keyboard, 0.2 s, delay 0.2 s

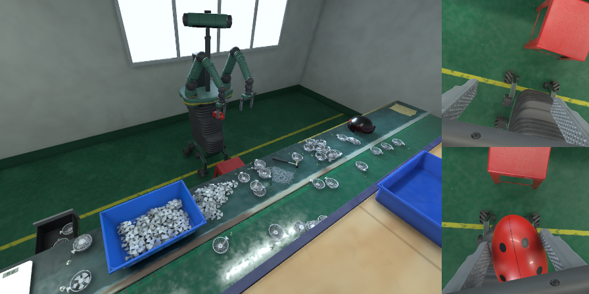R 39 986 1645, 1 100 0, -67 0 -74, 74. L 277 928 1707, 0 100 0, -85 0 -53, 110. Base. Camera 1432, 2 64 77, 100 -4 0

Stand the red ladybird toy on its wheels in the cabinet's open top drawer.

R> a1 x6 L> a1 B 10 -61 0.0
